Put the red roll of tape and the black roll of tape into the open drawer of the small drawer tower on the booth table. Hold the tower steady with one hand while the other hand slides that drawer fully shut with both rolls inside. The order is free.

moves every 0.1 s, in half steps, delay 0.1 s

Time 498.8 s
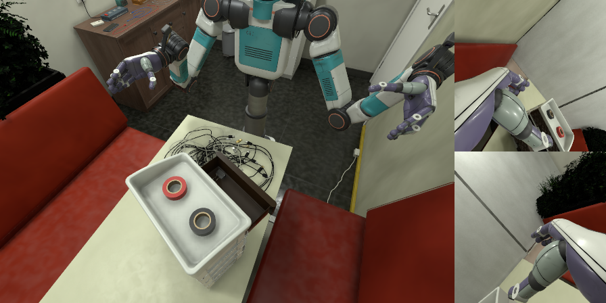C553 R429589379502517402401490496093t515490622i521603619m504605623r487605619l472601598e444651474 L587581341402508484483480596093t515510622i521397619m504395623r487394619l472399598e611647404

hold
Lm500501500
Li498500500m500515501r500508502l500502501
Li496500500m500539494r500536501l501519507
Li495500500m501558477r501558485l504543503
Lm502551466r503561465l509560482
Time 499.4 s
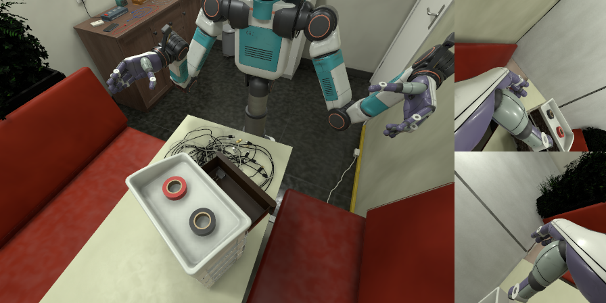C553 R429589379503517402401490496093t515490622i521603619m504605623r487605619l472601598e444651474 L587581341402508484483480596080t515510622i518397619m504433618r487429620l473418605e611647404

Lm502530470r504539462l509549468
Li499500500r503517472l507526470
Lm501503493r501504487l503508483
Lr500501495
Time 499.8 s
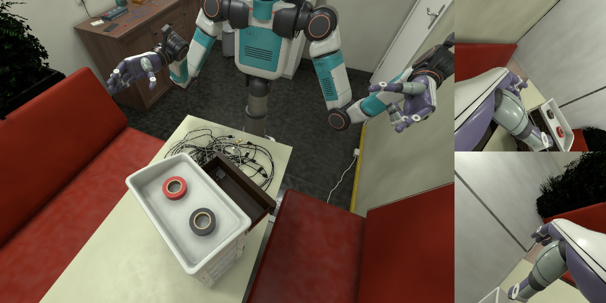C553 R429589379503517402401490496093t515490622i521603619m504605623r487605619l472601598e444651474 L587581341402508484483480596065t515510622i516397619m506463588r491468581l481467573e611647404

L485502494499500496500t500496500i500503501r500500497
L461508483501498492500t500495500i500504501l501500499
L438516473500498486500t500495500i500504501
L419520467499498482500t500495500
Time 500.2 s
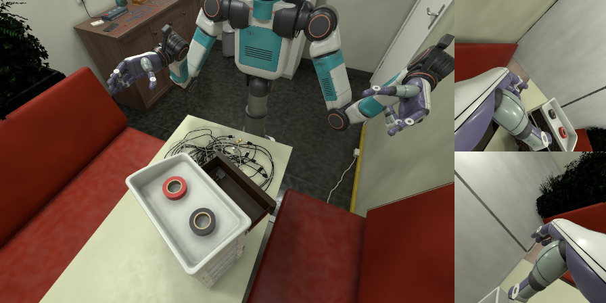C553 R429589379502517402401490496093t515490622i521603619m504605623r487605619l472601598e444651474 L579583337402514484481481596059t515505622i516401620m507463587r491468579l482468571e610647404

L410522462499496480500t500495500
R500498502 L408522461499494478500
L408522461501496478500
L407522459501496478500e476484461
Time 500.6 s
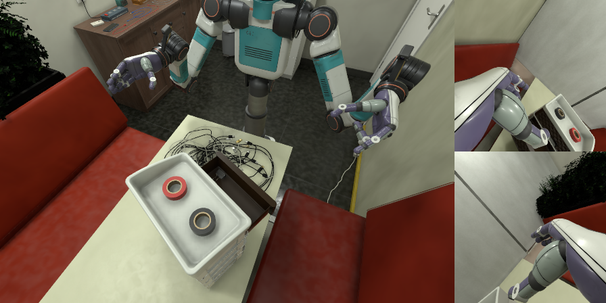C553 R429589379502517402401490496093t515490622i521603619m504605623r487605619l472601598e444651474 L559589328406530481476484596054t515501622i516401620m507463587r491468579l482468571e608645398

L405524459501496478500
L405524459499496478500t500493501i500502501m500501499r500501498l500500499
L405524459499496478500t501477499i500517503m500502496r500501496l501501497
L406522461499494480500t500501500i500498500m499500500r500500499l501500500
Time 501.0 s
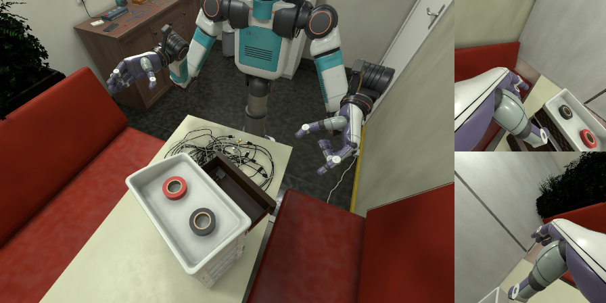C553 R429589379502517402401490496093t515490622i521603619m504605623r487605619l472601598e444651474 L538595319413545479471489595043t515493623i516405621m507464585r491469577l482468569e601640389

L406524461499494480500i500497499m500499501
L403524459501496478500t500511500i500497500l500499502
L405522459501496478500t500500499i500506501m500500501
L405522459499496478500t500500499i500503501
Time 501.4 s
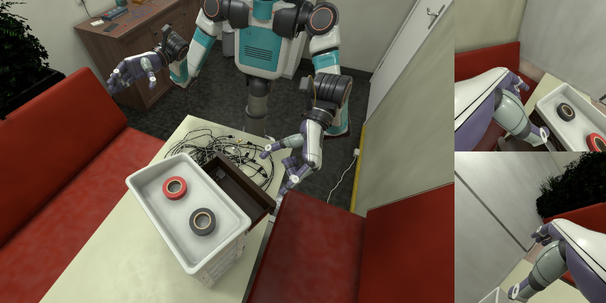C553 R429589379502517402401490496093t515490622i521603619m504605623r487605619l472601598e444651474 L518601309423559477467493594048t516498622i516407621m506463586r491468578l482468570e587635379

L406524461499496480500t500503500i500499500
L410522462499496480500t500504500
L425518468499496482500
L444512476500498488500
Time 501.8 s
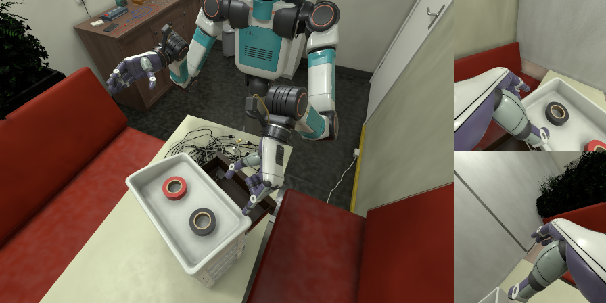C553 R429589379502517402401490496093t515490622i521603619m504605623r487605619l472601598e444651474 L499606301433570475464499593050t516500622i516406621m506464587r491468578l482468570e572628373

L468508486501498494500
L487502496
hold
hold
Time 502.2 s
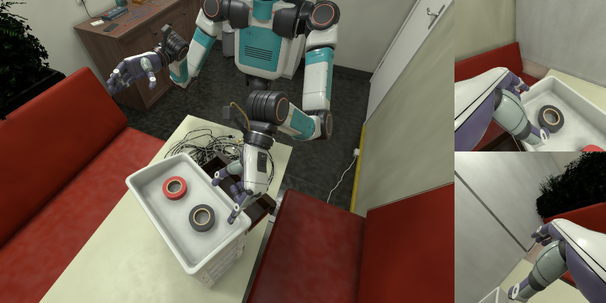C553 R429589379503517402401490496093t515490622i521603619m504605623r487605619l472601598e444651474 L495607299435572475463500593050t515500622i516406621m506464587r491468578l482468570e568626372

hold
L498502500500502500500
L478510503500508500500
L454520506500516500500
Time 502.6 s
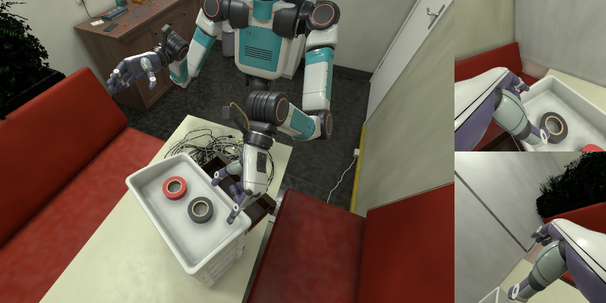C553 R429589379503517402401490496093t515490622i521603619m504605623r487605619l472601598e444651474 L493608299435572476466500594050t515500622i516406621m506464587r491468578l482468570e567627373

L441530508500520500500
L443534508500520500500
L461538508500514500500e497508507
L482538505498508500500
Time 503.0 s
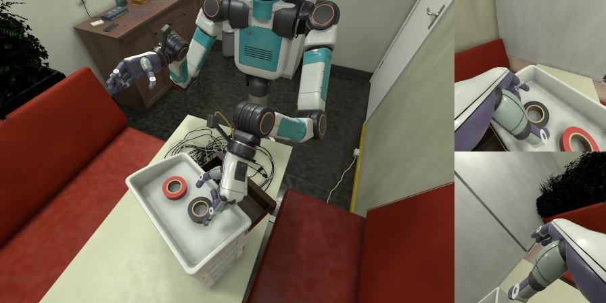C553 R429589379502517402401490496093t515490622i521603619m504605623r487605619l472601598e444651474 L481616301432572485479500598050t515500622i516406621m506464587r491468578l482468570e564628374

L496538503
L500536502
L500520500
L500506500
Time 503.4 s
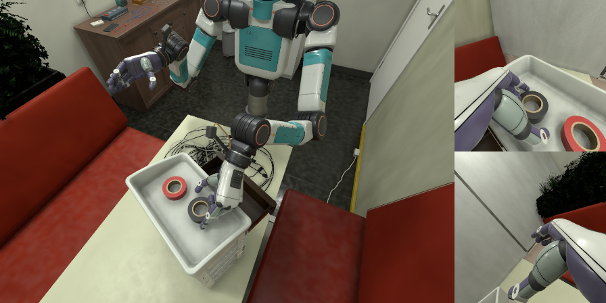C553 R429589379503517402401490496093t515490622i521603619m504605623r487605619l472601598e444651474 L480623301432572486480500598050t515500622i516406621m506464587r491468578l482468570e565631376

hold
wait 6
L502498502t500497500i500503501
Lt500493500i500507501
Lt500490500i500509501
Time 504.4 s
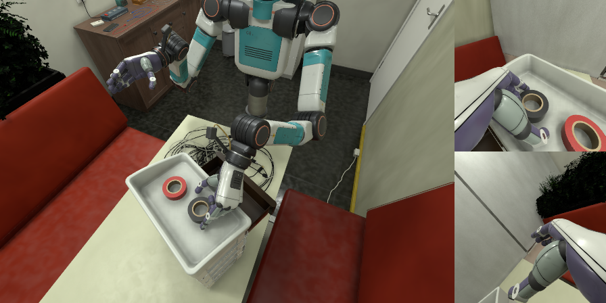C553 R429589379503517402401490496093t515490622i521603619m504605623r487605619l472601598e444651474 L481623301432572486480500598046t515497622i516409622m506464587r491468578l482468570e565631376

L500498500t500489500i499510501
Lt499491500i499508501
Lt500493500i500508501
Lt501500500i500511500m500500499r500501499l501500500
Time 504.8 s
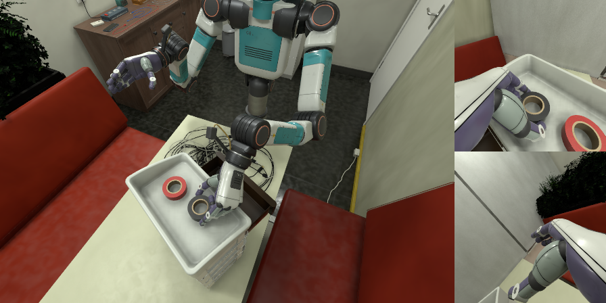C553 R429589379503517402401490496093t515490622i521603619m504605623r487605619l472601598e444651474 L480623301432572486480500598034t515489622i515416623m506464586r491468578l482468570e565631376

Lt501493499i501518499m500501496r500501496l501501497
Lt501485498i502522498m500502496l502501496
Lt500481498i502518499m500502496r500501496
R500500500 L500500500t501478497i502521498m500502496r500501496l502500496
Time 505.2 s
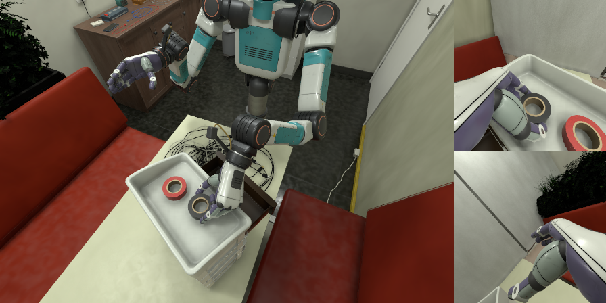C553 R429589379503517402401490496093t515490622i521603619m504605623r487605619l472601598e444651474 L481623301432572486480500598034t515491622i515420623m506466583r491469575l483469567e565631376

L498500500m501501496r500501496l501501496
L500486502t501480497m501501496r500501496l501501496
L503460506t500482497m500501496r500501496l501501496
L520444513501500496500m500501496r500501496l501500496
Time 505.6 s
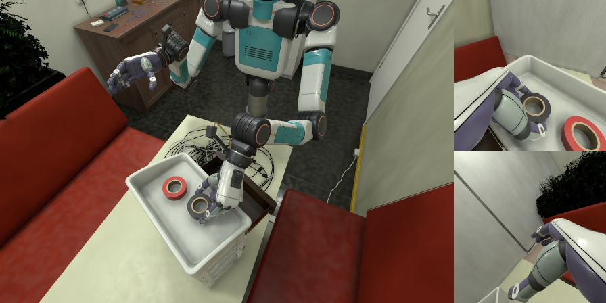C553 R429589379502517402401490496093t515490622i521603619m504605623r487605619l472601598e445651474 L481619301432572486480500598032t515490622i515420623m507467578r492470571l483470562e565630375

L542450524502498488500m500501496r500501496
L566466535505498481500m500501496r500501496l500500498
L579486547507498475500m500501496r500500496l500499498
L584504549508498469500e553494492
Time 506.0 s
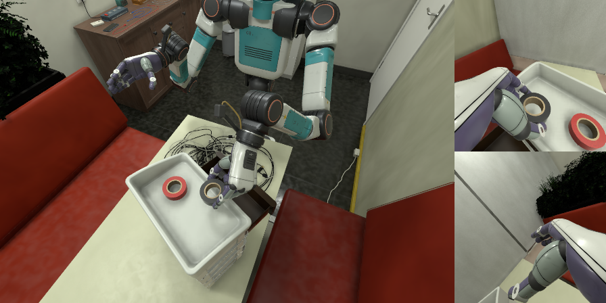C553 R429589379503517402401490496093t515490622i521603619m504605623r487605619l472601598e445651474 L494612309442581487479500598032t515490622i515420623m507468573r492472567l483470558e571627372

L579520545507496467500
L561540532507496467500m500499498r500500497
L532568514509498466500
L512574498508498469500
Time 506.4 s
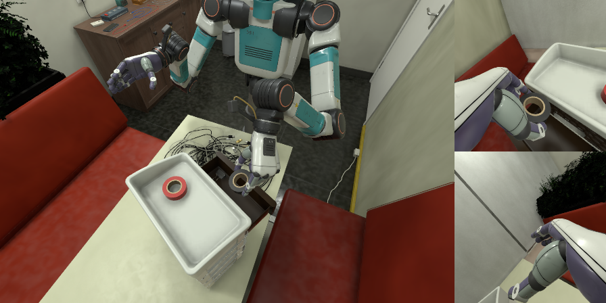C553 R429589379503517402401490496093t515490622i521603619m504605623r487605619l472601598e445651474 L507621316464593491476500597032t515490622i515420623m507468570r492471565l483469556e579627372

L501562494505498477500
L499538496504498487500
R500498502
L500500502500500498500
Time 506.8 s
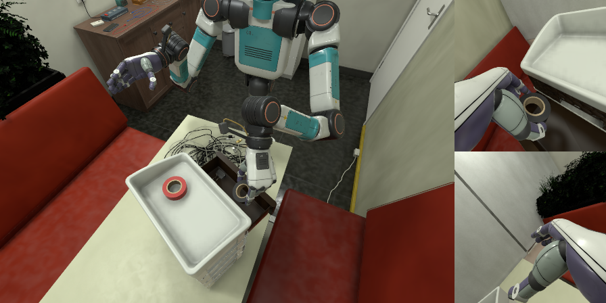C553 R429589379503517402401490496093t515490622i521603619m504605623r487605619l472601598e445651474 L508631315475597494475500597032t515490622i515420623m507468570r492471564l483469556e578628373

hold
hold
L500526498
L497554496
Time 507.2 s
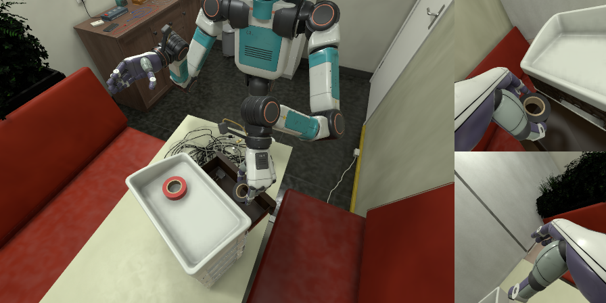C553 R429589379503517402401490496093t515490622i521603619m504605623r487605619l472601598e445651474 L508633315475597493475500597032t515490622i515420623m507468570r492471564l483469556e578629374

L495570497e515524518
L495574497
L497568496
L495560497
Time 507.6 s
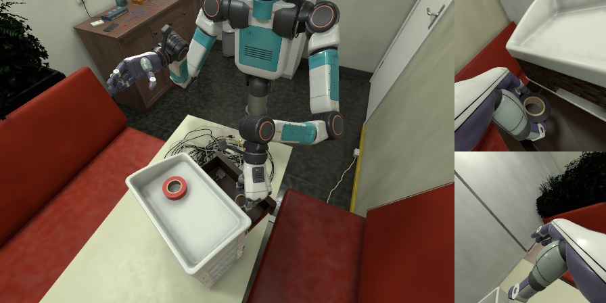C553 R429589379503517402401490496093t515490622i521603619m504605623r487605619l472601598e445651474 L507648314475597494475500597032t515490622i515420623m507468570r492471564l483469556e580634378

L496548499
L500536500
L502532500
L500528500
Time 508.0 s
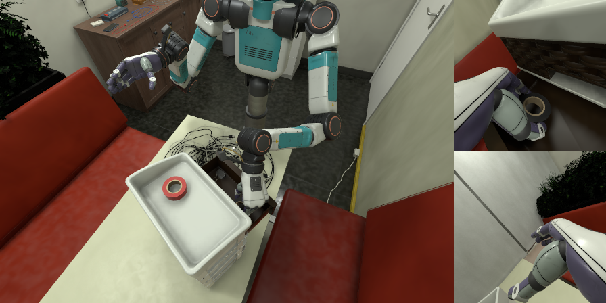C553 R429589379503517402401490496093t515490622i521603619m504605623r487605619l472601598e444651474 L506658314475597493475500597032t515490622i515420623m507468570r492471564l483469556e581637381

L500518502
L500508502
hold
hold
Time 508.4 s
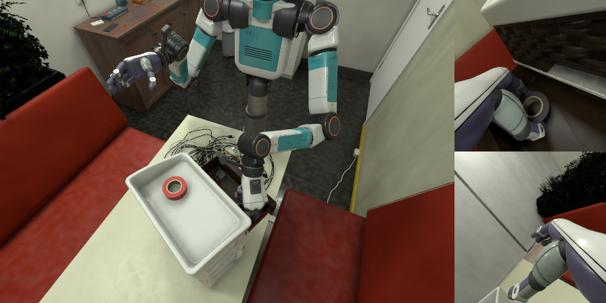C553 R429589379503517402401490496093t515490622i521603619m504605623r487605619l472601598e445651474 L506660314475597493475500597031t515490622i515420623m507468570r492471564l483469556e581638382

Lt500491499i501511499r500500499
Lt500501500i500501500r500500501
Li500499500r499500500
Lt500501500r500500499
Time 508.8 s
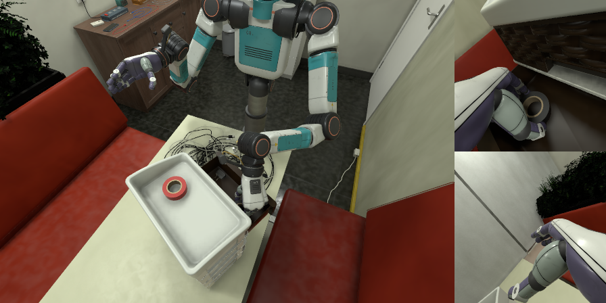C553 R429589379503517402401490496093t515490622i521603619m504605623r487605619l472601598e445651474 L506660314475597493475500597033t515491623i515418623m507468570r492471565l483469556e581638382

Lt500501500i500500501r500500499
hold
Lt500505500i500496500m500500501r500500501l500500501
Lt500508499i500490499m500499508r500500503l500500502
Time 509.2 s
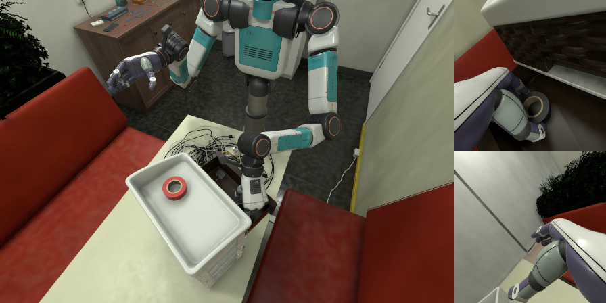C553 R429589379503517402401490496093t515490622i521603619m504605623r487605619l472601598e445651474 L506660314475597493475500597036t515493623i515417623m507468570r492471565l483469557e581638382

Lt500506499m500498509r499498509l500500505
Lt500501499i500495499m500498509l499500507
Lm499497508r499498508l500500510
Lm499498507r500499505l499499509
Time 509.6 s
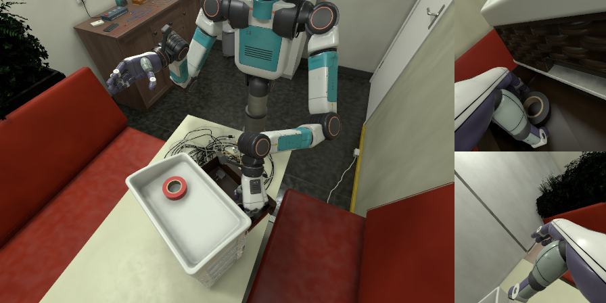C553 R429589379503517402401490496093t515490622i521603619m504605623r487605619l472601598e445651474 L506660314475597493475500597046t515498622i515409622m507465581r491469574l482469564e581638382

L500486500m500498506
L502462502
L502442502r500500501l500499502
L503434504m500500501e497476478
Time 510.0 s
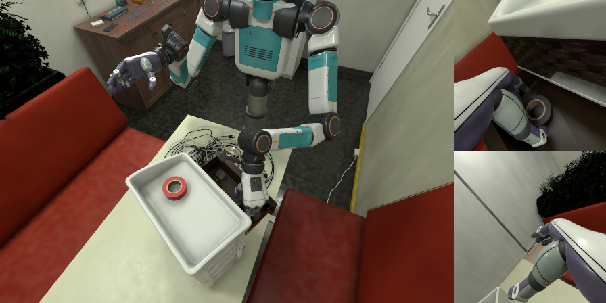C553 R429589379503517402401490496093t515490622i521603619m504605623r487605619l472601598e445651474 L507653314475597493475500597046t515497621i515409622m507463586r491469578l482468570e580636380

L499426506501502504500e497474476
L498420512499502508500e495478480
L497412519497502510500
L495402523496502513500
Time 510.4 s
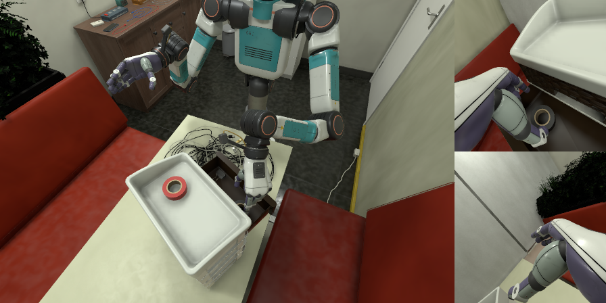C553 R429589379503517402401490496093t515490622i521603619m504605623r487605619l472601598e444651474 L506635316470595492476500597046t515497621i515409622m506464587r491469579l482468570e580631375

L487402524496502517500
L475404522497502523500
L454420515495502525500
L426444506494504529500e453492497
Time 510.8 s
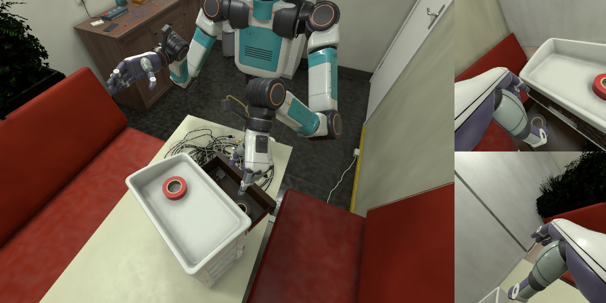C553 R429589379502517402401490496093t515490622i521603619m504605623r487605619l472601598e444651474 L499615320455589490477500597046t515497621i515409622m506464587r491469579l482468570e573628373

L411466498492504531500e450500505
L408480495492502531500e449506511
L420486493494502527500
L439490495495502521500
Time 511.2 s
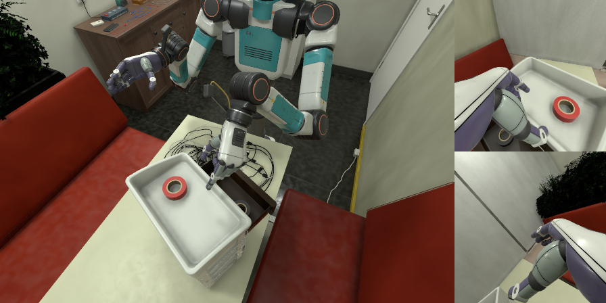C553 R429589379502517402401490496093t515490622i521603619m504605623r487605619l472601598e444651474 L480609319437576487480500598046t515497621i515409622m506464587r491469579l482468570e562628374

L463494497496502515500
hold
hold
hold
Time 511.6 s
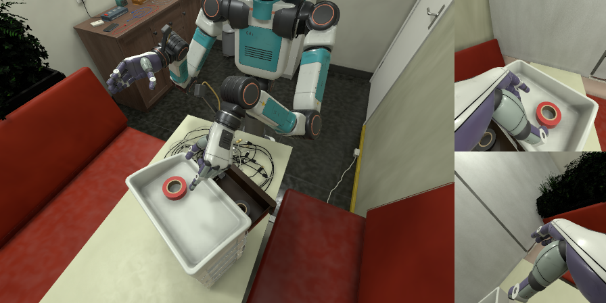C553 R429589379503517402401490496093t515490622i521603619m504605623r487605619l472601598e444651474 L475608319432572486481500598046t515497621i515409622m506464587r491469579l482468570e560629375

hold
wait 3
L477510497t500496501i500504501e492492497
L454520492t500499500i500501500e488482490
L446526491t500503500i500496499e486478488
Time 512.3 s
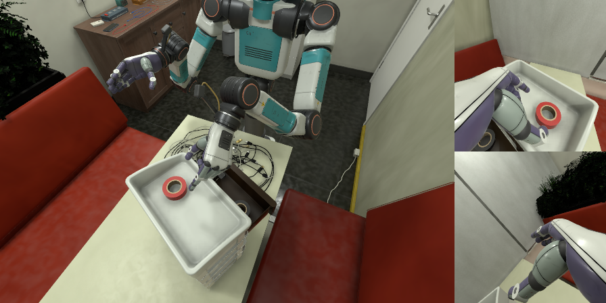C553 R429589379502517402401490496093t515490622i521603619m504605623r487605619l472601598e444651474 L471610318432572487481500598044t515496622i515410622m507464587r491469579l482468570e559627374

L452532491t500505500e492480489
L469534494e497492496
L488536498e503508504
L496536501
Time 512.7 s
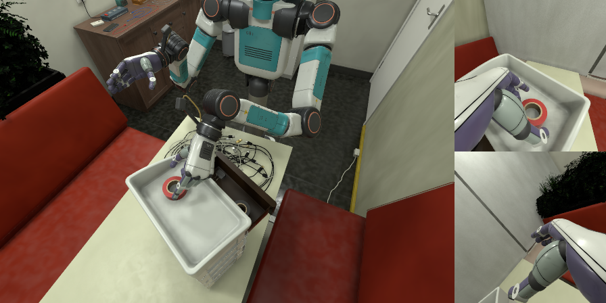C553 R429589379502517402401490496093t515490622i521603619m504605623r487605619l472601598e444651474 L463617316432572486481500598050t515500622i515406621m506464587r491469579l482468570e558625373

L500532500
L502520500
hold
hold
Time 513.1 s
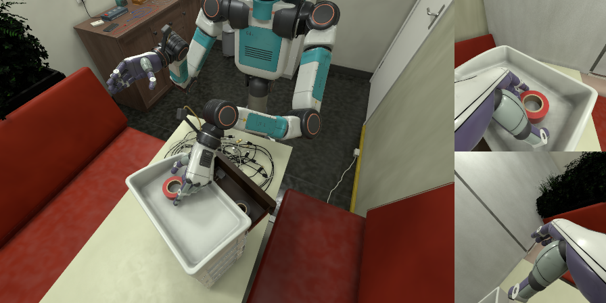C553 R429589379503517402401490496093t515490622i521603619m504605623r487605619l472601598e444651474 L462623316432572486481500598050t515500622i515405621m507464587r491469579l482468570e559628375

hold
Lt500497500i500503501
Lt500493500i500507501
Lt500490500i500510502
Lt500489500i500510501
Lt500491500i500509501
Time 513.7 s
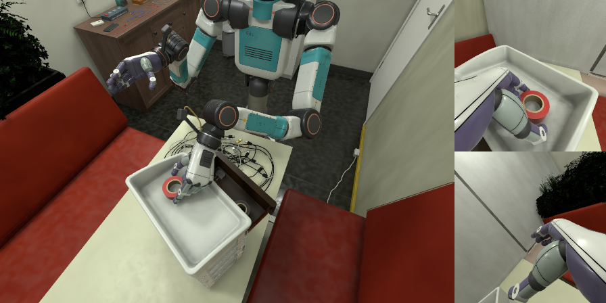C553 R429589379503517402401490496093t515490622i521603619m504605623r487605619l472601598e444651474 L462623316432572486481500598037t515491622i515415623m507464587r491469579l482468570e559628375

Lt500494500i500507500
Lt500499500i500508500m500500499r500500498l501500500
Lt500493499i501515500m500502496r500501496l501501497
Lt501485498i502520499l502501496
Lt501483498i502518499m500502496r500501496
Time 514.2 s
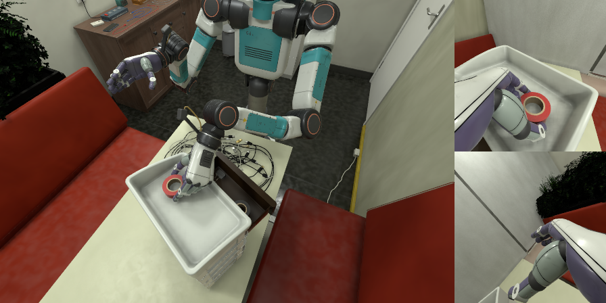C553 R429589379503517402401490496093t515490622i521603619m504605623r487605619l472601598e444651474 L462623316432572486481500598034t515491622i515419623m507465585r492469577l482468569e559628375

R506502497 Lt501479497i502520498m500502496r500501496l502501496
R513510490502498502500 Lt501480497m500502496r500501496l501501496
R520518483503496506500 L502488502i502521498m500501496r500501496l501501496
R525522478503494506500 L503466504t501482497m500501496r500501496l501501496
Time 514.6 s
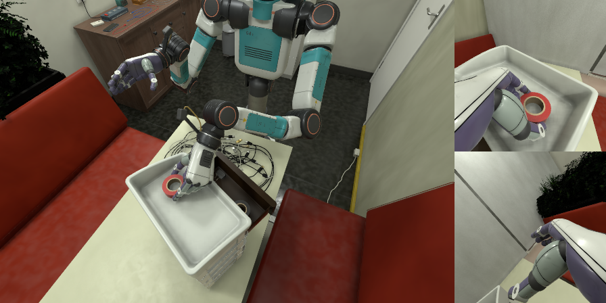C553 R431590377503518402401489495093t515490622i521603619m504605623r487605619l472601598e446652474 L462623316432572486481500598032t515490622i515419623m507467580r492470573l483469563e558627375

R531526475505492505500 L514448510502500498500m500501496r500501496l501500497
R534528471507492507500e507504503 L531446518503498492500m500501496r500501496l501500497
R538530468508490511500e504502501 L552462527502498486500m500501496r500501496
R538528466508488511500e502500498 L570482535503498481500
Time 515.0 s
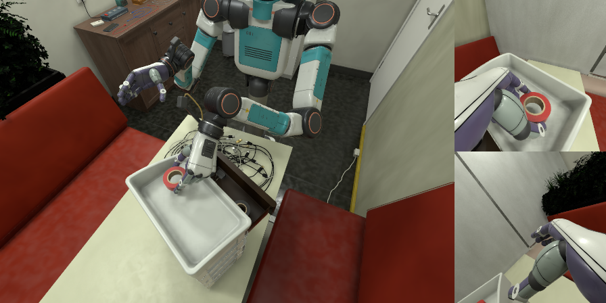C553 R438597371508523403402484488093t515490622i521603619m504605623r487605619l472601598e448653474 L467613319435575487480500598031t515490622i516419623m507468575r492472568l484470559e560623372

R540524466508486511500e497498492 L581498541505498477500m500500497r500500496l500499499
R538518468510486513500 L585502543507498475500
R534514471510486513500 L578512537506498473500
R532512471508488513500 L569528531508498471500t502482497m500499498r500499497e540496494
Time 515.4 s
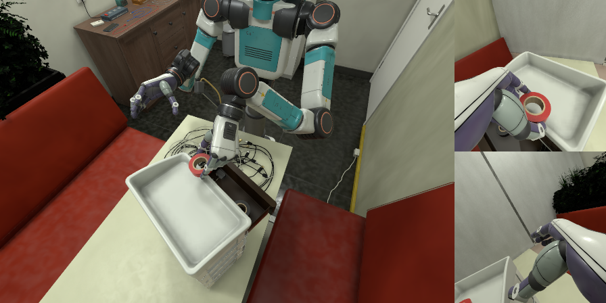C553 R446602364515530406406476477093t515490622i521603619m504605623r487605619l472601598e447652471 L485612328448585488478500597031t515490622i516419623m507468572r492472566l483469557e569624370

R529510474508488511500 L549550519508498469500e528498496
R525508478507490509500 L527568502508498471500e510504503
R518506483507492507500 L507568493507498475500e499508504
R512504488505494505500 L501552494503498481500e494504503
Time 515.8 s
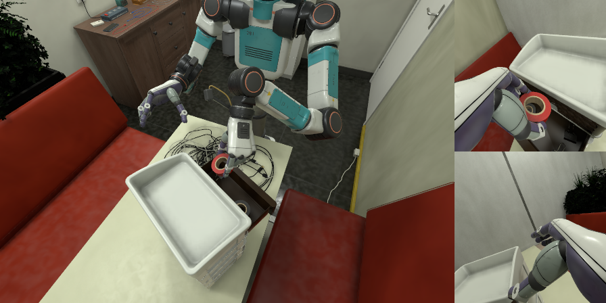C553 R453605358520537409410470468093t515490622i521603619m504605623r487605619l472601598e445650468 L494625331468594493476500597032t516490622i516419623m507467570r492471564l483469557e572624371

R509504495 L499532496502498488500
R506500499500498500500
R502498500500498500500
L500498502
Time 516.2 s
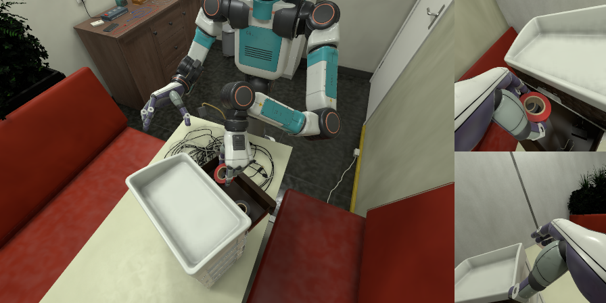C553 R454606357521539410411469466093t515490622i521603619m504605623r487605619l472601598e445650467 L495631330475597494475500597032t516490622i516419623m507467570r492471564l483469557e572625371

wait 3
R500498502 L500500500
hold
R500498502
hold
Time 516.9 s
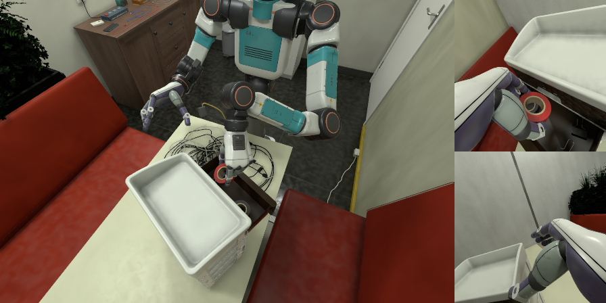C553 R454605357522539410411469465093t515490622i521603619m504605623r487605619l472601598e445650467 L495631330475597494475500597032t516490622i516419623m507467570r492471564l483469557e572625371

hold
L500526500
L498554498
L495570497
L495572495
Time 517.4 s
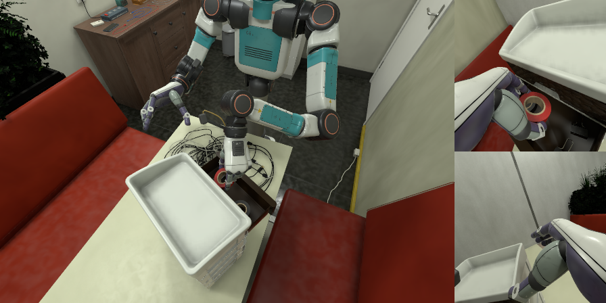C553 R454605357522539410411469465093t515490622i521603619m504605623r487605619l472601598e445650467 L494641329475597494475500597032t516490622i516419623m507467570r492471564l483469557e573629374

L495568497
L498560498e510518515
L498548500e509512509
L500538500
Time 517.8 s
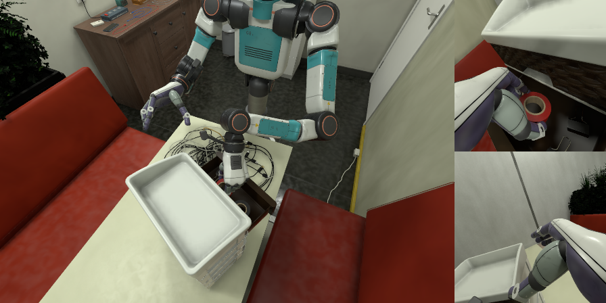C553 R454605357522539410411469465093t515490622i521603619m504605623r487605619l472601598e445650467 L493654329475597494475500597032t516490622i516419623m507467570r492471564l483469557e575633377

L500532500
L500530500
L500518502
hold
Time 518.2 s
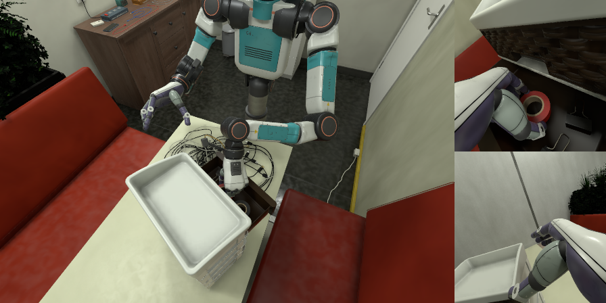C553 R454605357522539410411469465093t515490622i521603619m504605623r487605619l472601598e445650467 L493660329475597494475500597031t516489622i516420623m507467570r492471564l483469557e576635379

hold
hold
Lt500491499i500510500r500500499l501500500
Lt500501500i500499500r500500501l501500500
